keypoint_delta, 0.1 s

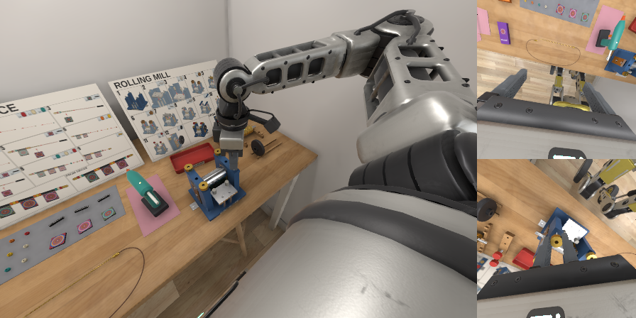R -12 316 295, 0 100 0, -5 0 -100, 21. L -353 115 18, 0 100 0, 76 0 64, 110. Base. Head -40 46. Camera 466, 0 72 69, 100 0 0

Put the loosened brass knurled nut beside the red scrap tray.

R500482501500500479500500521 L500500500 B500500500
